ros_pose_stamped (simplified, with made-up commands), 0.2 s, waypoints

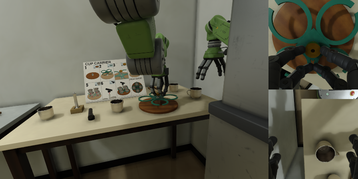R 366 -278 942, 0 0 -100, 0 100 0, 126, tips 18 -74 147, 18 74 147, -18 74 147, -18 -74 147. L 394 14 878, 0 0 -100, 52 -85 0, 24, tips 18 19 146, 18 -22 146, -18 -5 146, -18 6 146. Base. Camera -211 277 1080, 95 -19 -26, -22 -97 -8
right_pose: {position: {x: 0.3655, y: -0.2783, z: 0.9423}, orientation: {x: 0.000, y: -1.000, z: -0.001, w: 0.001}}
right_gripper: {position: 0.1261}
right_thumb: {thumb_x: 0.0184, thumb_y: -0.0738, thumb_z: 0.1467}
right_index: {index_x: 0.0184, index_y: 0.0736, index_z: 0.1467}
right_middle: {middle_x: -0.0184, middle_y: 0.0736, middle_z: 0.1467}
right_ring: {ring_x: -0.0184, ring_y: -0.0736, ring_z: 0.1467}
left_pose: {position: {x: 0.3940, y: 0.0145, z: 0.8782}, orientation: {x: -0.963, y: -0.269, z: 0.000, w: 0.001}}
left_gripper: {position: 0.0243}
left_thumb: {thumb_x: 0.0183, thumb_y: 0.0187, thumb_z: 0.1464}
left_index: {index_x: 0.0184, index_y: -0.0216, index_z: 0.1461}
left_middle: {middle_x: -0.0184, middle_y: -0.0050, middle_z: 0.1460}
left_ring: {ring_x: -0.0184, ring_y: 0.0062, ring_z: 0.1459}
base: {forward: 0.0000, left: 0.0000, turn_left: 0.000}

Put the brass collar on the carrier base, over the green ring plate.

right_pose: {position: {x: 0.3654, y: -0.2784, z: 0.9423}, orientation: {x: 0.000, y: -1.000, z: 0.000, w: 0.000}}
left_pose: {position: {x: 0.3943, y: 0.0140, z: 0.8642}, orientation: {x: -0.962, y: -0.274, z: 0.000, w: 0.002}}
left_gripper: {position: 0.0096}
left_thumb: {thumb_x: 0.0183, thumb_y: 0.0100, thumb_z: 0.1437}
left_index: {index_x: 0.0184, index_y: -0.0090, index_z: 0.1424}
left_middle: {middle_x: -0.0184, middle_y: 0.0064, middle_z: 0.1407}
left_ring: {ring_x: -0.0184, ring_y: -0.0053, ring_z: 0.1407}
base: {forward: 0.0000, left: 0.0002, turn_left: 0.000}
